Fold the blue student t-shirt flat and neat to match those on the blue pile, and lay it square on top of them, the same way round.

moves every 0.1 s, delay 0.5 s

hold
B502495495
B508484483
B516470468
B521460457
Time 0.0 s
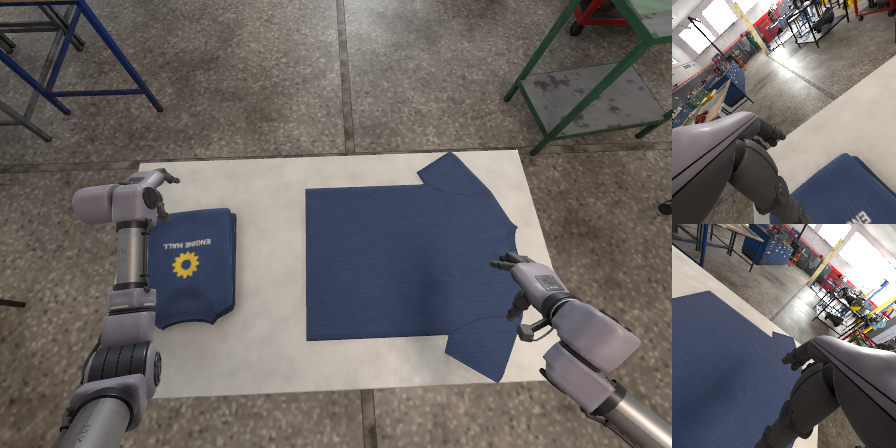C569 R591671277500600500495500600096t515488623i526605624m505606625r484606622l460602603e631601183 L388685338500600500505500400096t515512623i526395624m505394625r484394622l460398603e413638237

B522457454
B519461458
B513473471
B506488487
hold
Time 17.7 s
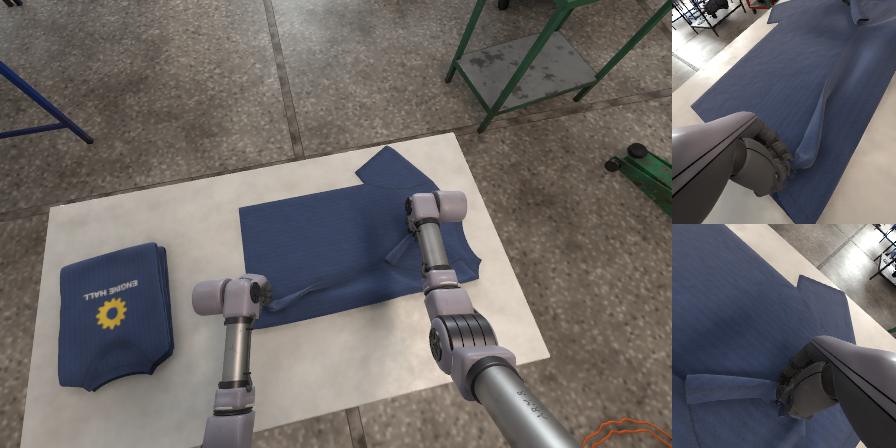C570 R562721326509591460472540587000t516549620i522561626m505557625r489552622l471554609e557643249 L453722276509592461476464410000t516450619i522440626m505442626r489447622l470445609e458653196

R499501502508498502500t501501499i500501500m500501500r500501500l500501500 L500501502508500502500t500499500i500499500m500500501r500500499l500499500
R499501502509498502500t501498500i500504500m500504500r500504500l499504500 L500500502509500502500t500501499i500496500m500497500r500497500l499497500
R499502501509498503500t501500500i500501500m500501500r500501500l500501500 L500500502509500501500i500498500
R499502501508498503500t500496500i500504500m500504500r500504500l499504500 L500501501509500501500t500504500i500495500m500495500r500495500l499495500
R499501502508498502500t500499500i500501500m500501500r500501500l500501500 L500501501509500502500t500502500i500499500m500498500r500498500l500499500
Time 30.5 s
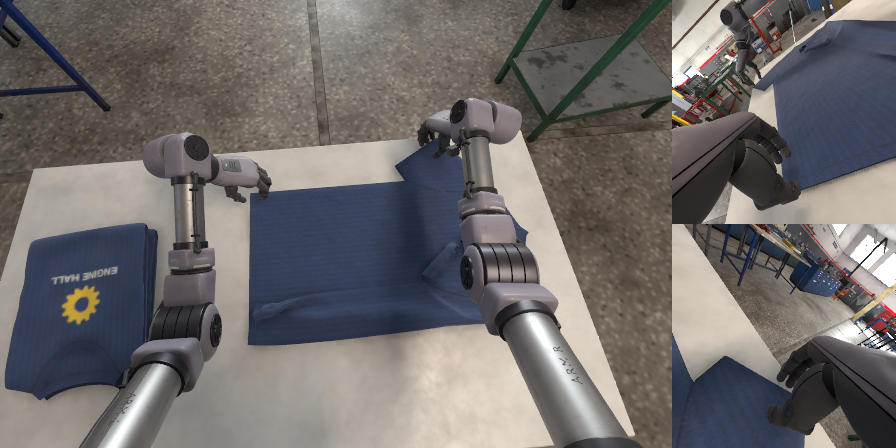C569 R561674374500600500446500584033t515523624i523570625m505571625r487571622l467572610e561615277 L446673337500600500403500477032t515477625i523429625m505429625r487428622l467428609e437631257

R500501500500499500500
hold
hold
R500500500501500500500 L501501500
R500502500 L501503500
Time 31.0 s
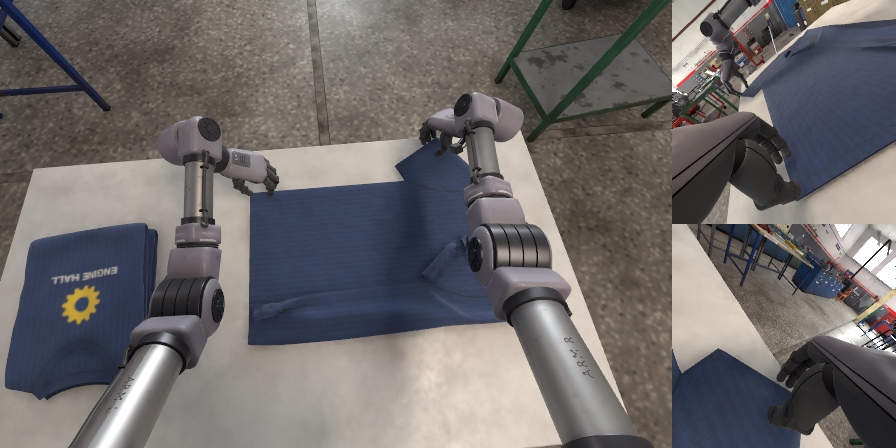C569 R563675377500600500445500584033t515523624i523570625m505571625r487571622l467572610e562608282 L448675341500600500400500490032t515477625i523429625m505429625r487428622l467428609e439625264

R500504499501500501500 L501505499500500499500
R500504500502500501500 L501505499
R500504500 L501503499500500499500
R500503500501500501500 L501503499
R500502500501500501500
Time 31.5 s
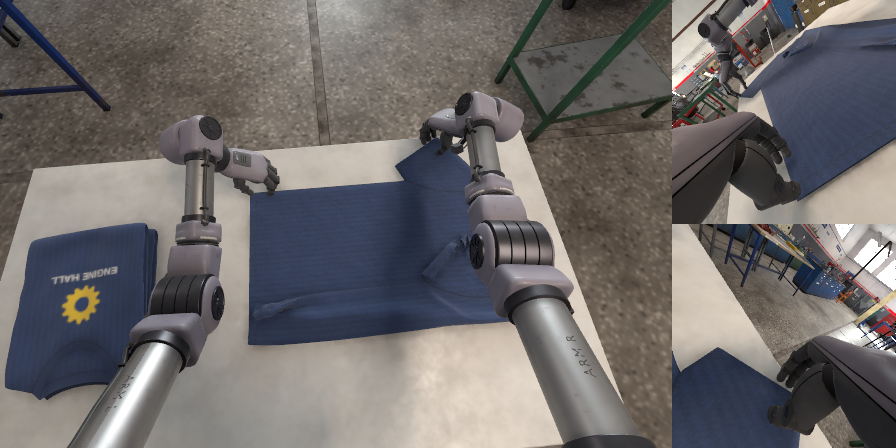C569 R563676377500600501445500583033t515523624i523570625m505571625r487571622l467572610e562609281 L449676341500600500401500490032t515477625i523429625m505429625r487428622l467428609e439625264

R500501500
hold
hold
R500500500 L500501500
R500502500 L500502500
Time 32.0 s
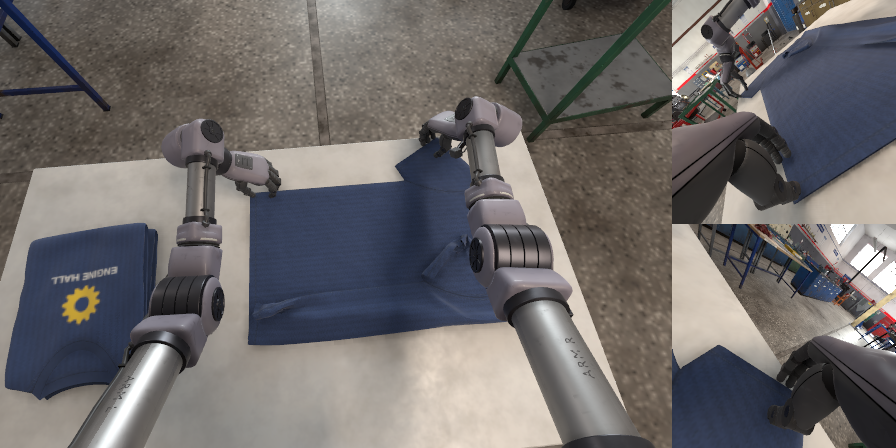C569 R563678377498600503445496583033t515523624i523570625m505571625r487571622l467572610e563610280 L449678341502600500401502490032t515477625i523429625m505429625r487428622l467428609e439625264

R500503500 L500503500
R500503500 L500503500
R500504500 L500503500
R500504500 L500503499t499501500
Rt499500500
R500504498
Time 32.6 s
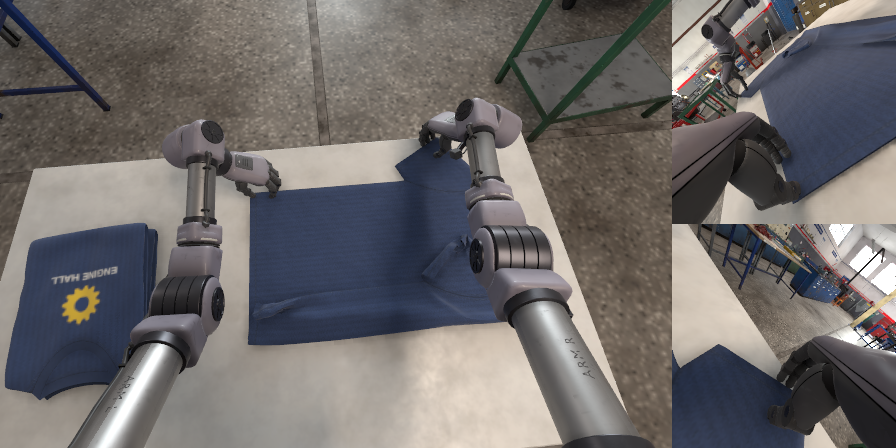C569 R563678377498600503445496583033t515523624i523570625m505571625r487571622l467572610e562610281 L449679341502600500401502490032t515477625i523429625m505429625r487428622l467428609e439625264

L500504499
Rt499501500 L500503499
Lt498501500
hold
R500503497r500497500l501497500 L501503498t499498500i500502500m500502500r500503500l500502500
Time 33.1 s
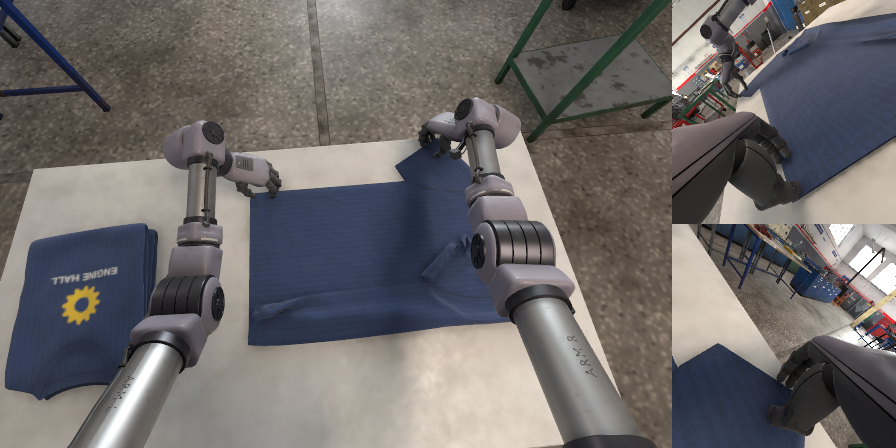C569 R563679377498600503445497583033t516522624i523570625m505571625r487571622l467572610e562609282 L449679341501600500401501490032t516477624i523429625m505429625r487428622l467428609e439625264

R501503496t500513497i500494499m500497499r501494500l501494500 L502503499t501489498i500505499m500503499r501506500l501505500
Rt502527492i499486497m500493498 L503503499t502475492i499512497m500507498l501505500
R502504496t505539483i498479493m500489496l501496500 Lt504462484i498520494m500510497r500504500l501504500
R502502497t504533484i498481493m500489496r500497500l501497500 L503502499t504467484i498519494m500511497r500503500l501503500
R501501497t503521490i499486495m500491498r500496500l501496500 L502501499t503479490i499514495m500509498r500504500l501504500
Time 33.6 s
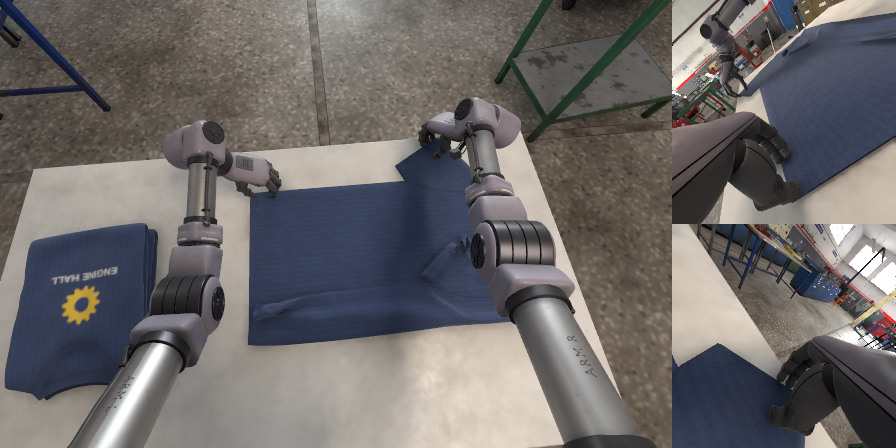C569 R563679377498600503445497583033t515523624i523570625m505571625r487570622l467572610e562609281 L449679341501600500401501490032t515477624i523429625m505429625r487429622l467429609e439625264

R502503497i499484494m500492498r500496500l501496500 L503502500t503481490i499517494m500508498r500505500l501505500
R502503497t503519489i499482493m500491498r500496500l501496500 Lt503480489i498518494m500508498r500505500l501505500
R502504496t503520488i498480492m500490497r500496500l501496500 L503503499t504479488i498520493m500509497r500504500l501504500
R502504495t503521488m500489497 L503503498t504478487i498520492m500510496r500503500l501503500
R503504495i498479492r500497500l501497500 L504503498t504477487i498521492r500503500
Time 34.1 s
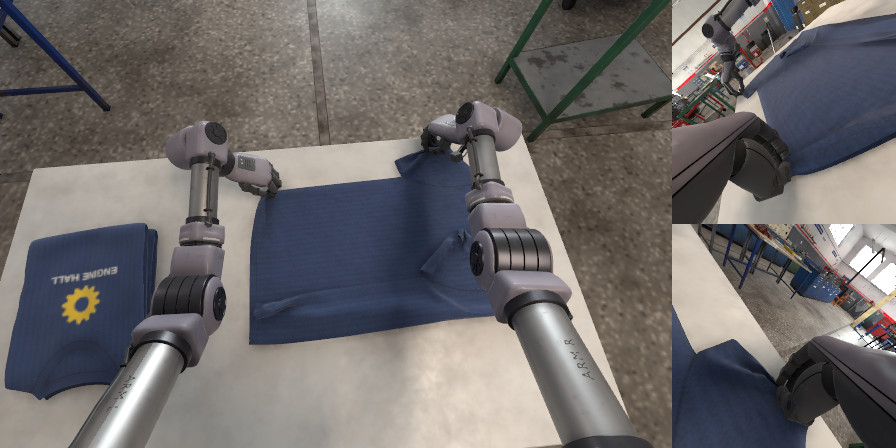C569 R563679376498600503445496583000t516548617i522561623m505562623r488563622l468564610e563612279 L450679341502600500401502490000t516452618i522439623m505439623r488436622l468435610e440625264

R503505494m500489496 L504504498m500510496l500502500
R503505494t504523487i498478491m500489495r500498500l500498500 L504504498t504476486
R503505494i498478491m500488495r500498500l500498500 L504504498t504475486i498522491m500511496r500502500l500502500
R503505494i498477491r500498500
Rt504523486 L502503497t504475485l500502500
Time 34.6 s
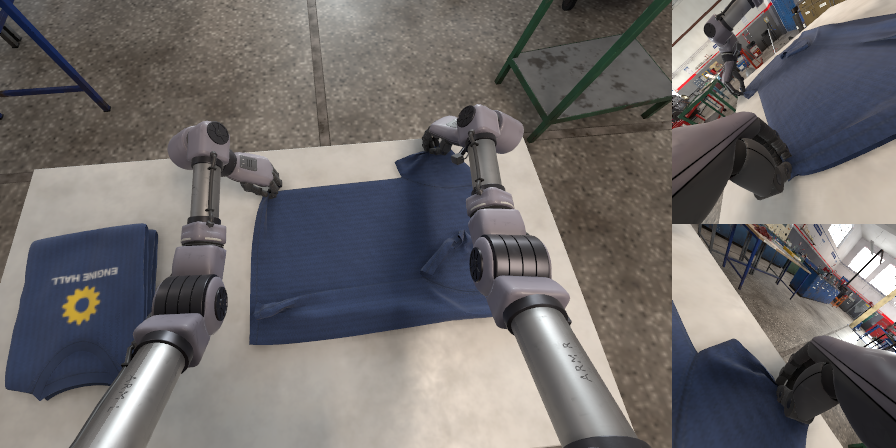C569 R564679375498600504445496583000t516548618i522561624m505561624r488558622l469559610e564614277 L452679341502600500401502490000t516452619i522439625m505440624r488442622l469441610e441625264

Rt504524485i498476490m500487495r500499500l500499500 L502503497t504474485i498523490m500511495r500501500
Rr500499500l500499500 Li498524490r500501500
Rt504525485 Ll500501500
Ri498476490r500498500l500499500 Lt504474484m500512495r500501500
Lr500501500l500501500
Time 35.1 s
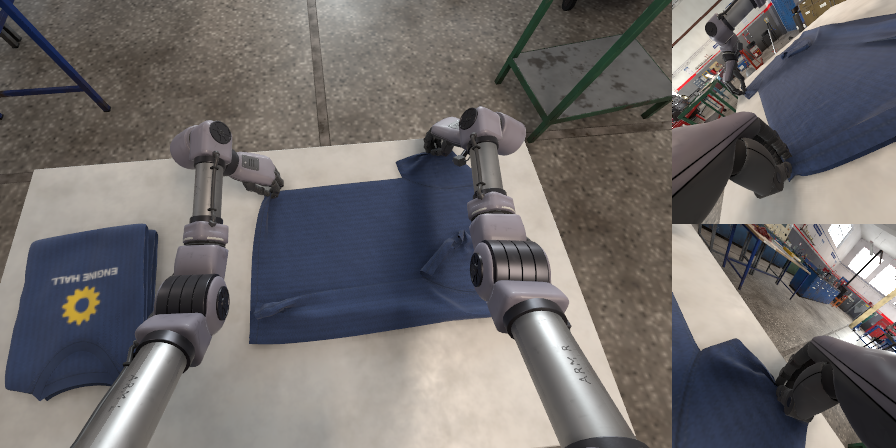C569 R565679374498600504445495583000t516548619i522561625m505561625r489555622l470556610e564616276 L452679342502600500401502490000t516452619i522439625m505441625r489445622l470444610e441625264

Rt504526484m500487494l500499500 Li498525490
Ri498475489m500486494l500499500 Li498525489m500512494r500501500l500501500
R501503496498500499500 L501502497t504473483
R501498496496501497500r500499500 L501500497500501502500i498525489m500512494
R500493496496501497500t504527484l500499500 L501497497
R500489498498501499500i498475489 L501494498501500501500
R500487497500502500500m500487494r500499500 L500492499502500501500
R501486495501502500500l500499500 L500491498503500500500
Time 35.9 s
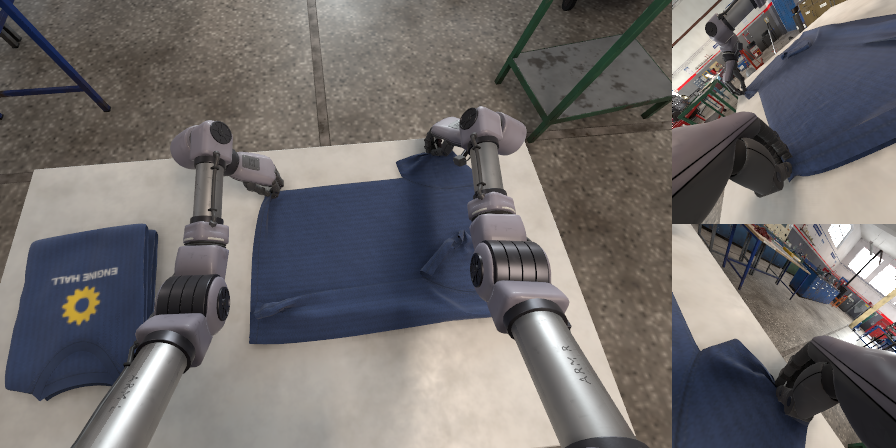C569 R565679374498600503445496583000t516548619i522560626m505560626r489553622l470554610e564616276 L453679342502600500401502490000t516452620i522439626m505442625r489447622l470446610e441625264

R500486494501502500500i498474488m500486493r500499500 L500492496502500500500
R500485493501502500500t505525484 L500492495502500500500
R501485492501502500500l500499500 L501491496503500500500
R502484489501503500500r500499500 L501491494503500501500
R501485487501503500500 L501492493503500501500
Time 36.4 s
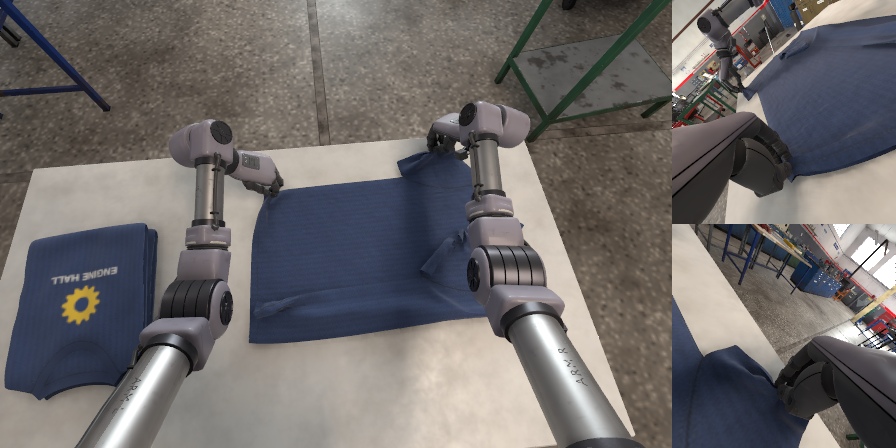C569 R565673372501600501447499585000t515551619i522559626m505559626r489552622l471553610e564620273 L453675341500600503400500491000t516452620i522439626m505442625r489447622l470446610e442627262

R501484486502503501500 L501491493503500500500
R501484484502503501500 L501491492503500500500
R502485482501504500500 L501491490504500500500
R502485479501504500500 L501491489505500500500
R501486477502504501500 L501492488504500500500
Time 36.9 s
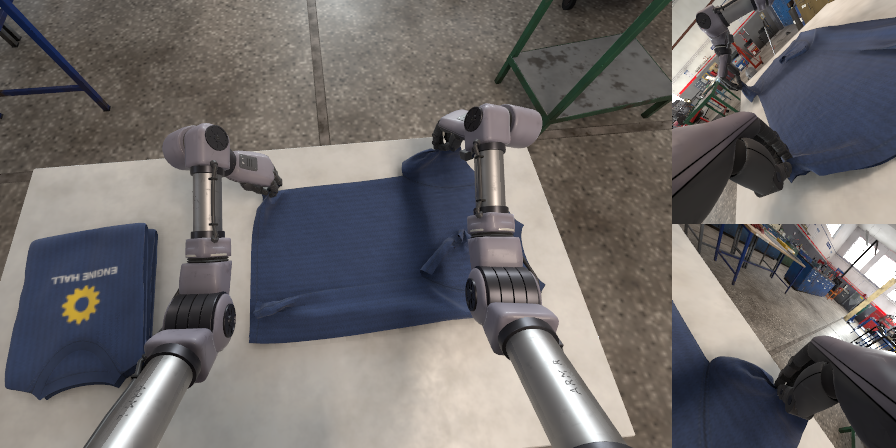C569 R566664367501600503451497587000t515551619i521559626m505559626r489551622l471552610e565627267 L453671338499600509400500490000t516452620i522439626m505442625r489447622l470446610e443631257

R502486476502504501500 L501492487504500501500
R503487474502504501500 L501493486505500501500
R503487472502505501500 L502493485506500500500
R503489470502505501500 L501494484505500500500
R503490469503505501500 L501495483505500501500
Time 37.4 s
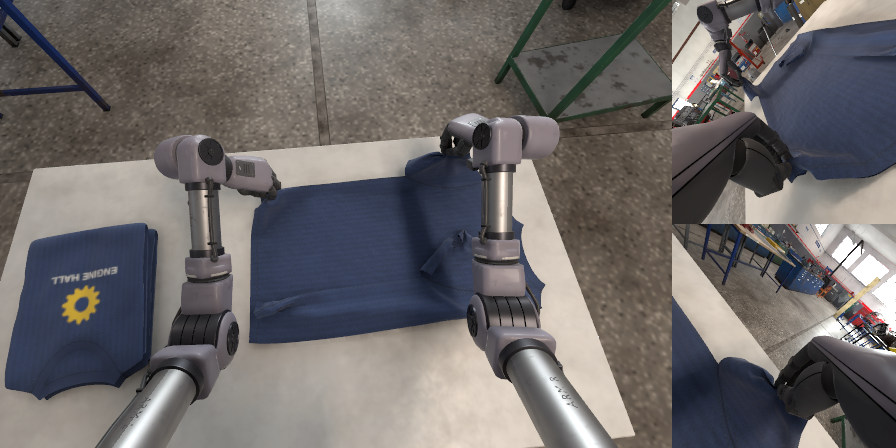C569 R566656356500600507458493591000t515551619i521559626m505559626r489551622l471552610e568635256 L454665333499599517400500490000t516452620i522439626m505442625r489447622l470446610e444637250

R503491468503505501500 L502495483506500501500
R503493467502505501500 L502496483506500501500
R503495467502505501500 L501498483506500500500
R503496466502506501500 L501498483506500500500
R503498465502506501500 L501499481506500501500
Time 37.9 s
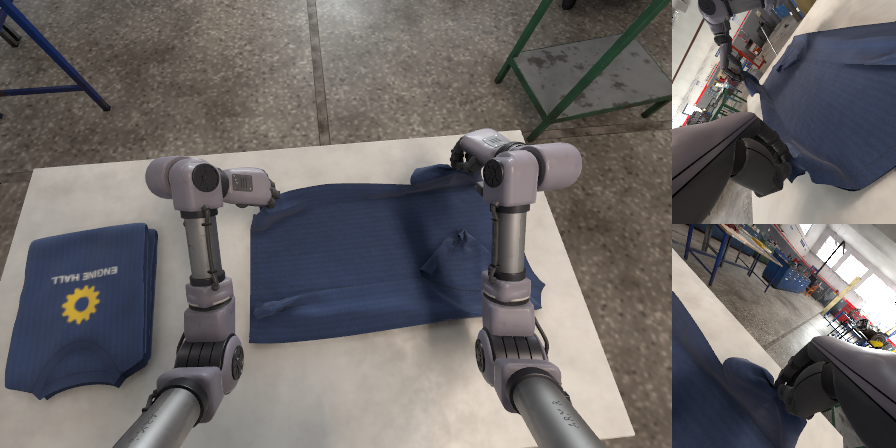C569 R568649341499599513467488593000t515551619i521559626m505559626r489550622l471552610e573642242 L454662325497596527400500490000t516452620i522439626m505442625r489447622l470446610e446642240

R503500466503505502500 L502500481506500501500
R504501466503505502500 L502501482506500501500
R504503467502505501500 L502503483506500501500
R503505468502505501500 L501504484506500500500
R502507469503505502500 L501504485505500500500
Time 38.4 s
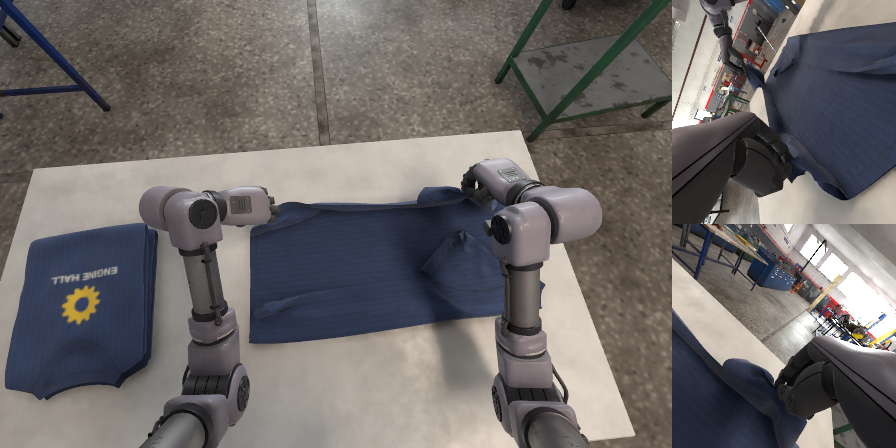C569 R570646322499598518477483596000t515551619i521559626m505558626r489550622l471552610e579646222 L455660315496592538400500490000t516452620i522439626m505442625r489447622l470446610e448647227

R502508471503505502500 L501505484505500501500
R503509473502505501500 L502506485506500501500
R503510475502504501500 L501507487505500501500
R502511477502504501500 L500507488504500500500
R502512478502504501500 L501507489504500500500
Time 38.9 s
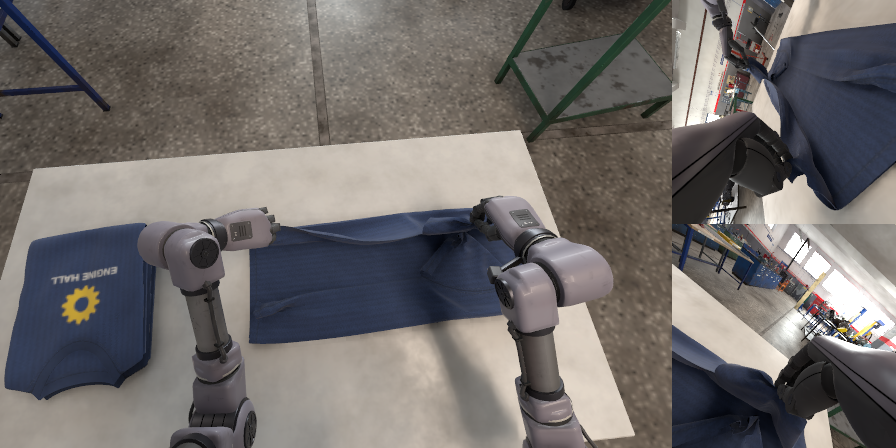C569 R571648304498597523487477596000t515551619i521559626m505558626r489550622l471552610e587644198 L456661306495588548400500490000t516452620i522439626m505442625r489447622l470446610e451649214

R501514480502504502500 L501508490504500501500
R502514483502503502500 L501508491504500501500
R502514485501503501500 L501508492504500500500
R502514487501503501500 L500508493504500500500
R501514489501503501500 L499508494503500501500
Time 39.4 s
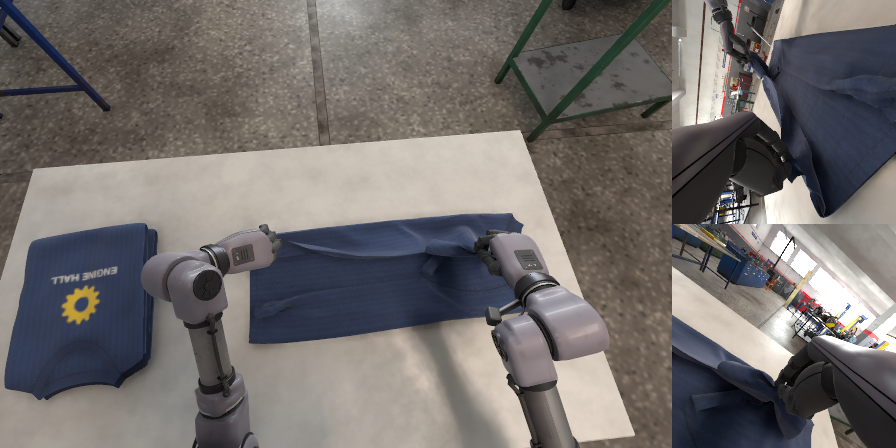C569 R573653291498596528496472596000t515551619i521559626m505558626r489550622l471552610e588638178 L456664299495583556400500490000t516452620i522439626m505442625r489447622l470446610e454650201

R501514490501502500500 L501509495503500500500
R501514492501502501500 L501509496503500500500
R500514494501502501500 L500508496502500500500
R501514495501502501500 L501508497502500500500
R501512496501502501500 L500507499502500500500
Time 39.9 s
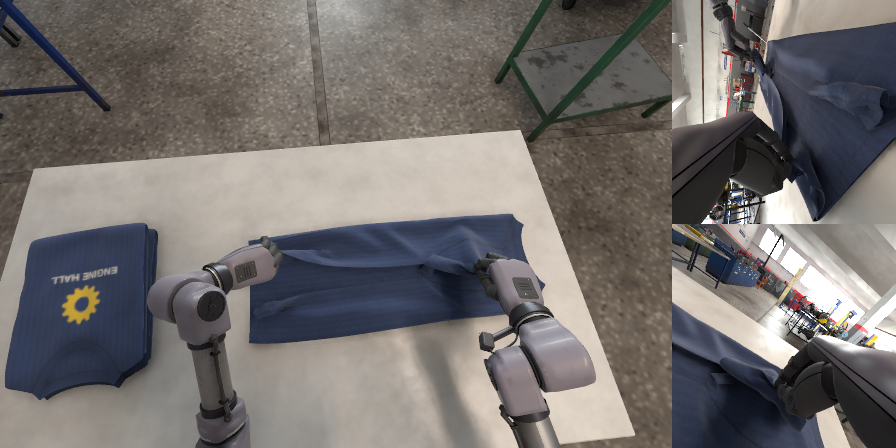C569 R574661283497595530502470595000t515551619i521559626m505558626r489550622l471552610e584633165 L457669295494578562400499490000t516452620i522439626m505442625r489447622l470446610e456649192

R501512497 L500507499
R500512498501501500500 L500507499501500500500
R500509500501501500500 L500506499502500500500
hold
R500501500
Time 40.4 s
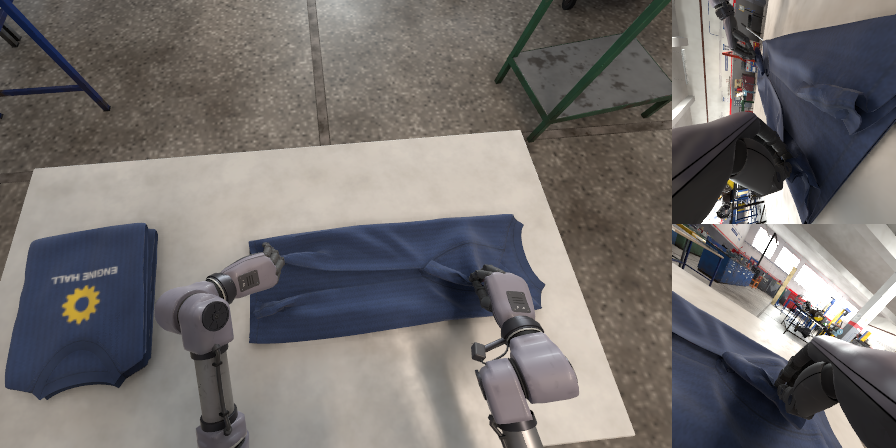C569 R574668280497595532506468594000t515551619i521559626m505558626r489550622l471552610e579631160 L457673294494576565400500490000t516452620i522439626m505442625r489447622l470446610e455648187

hold
hold
L500500500
hold
R501499500
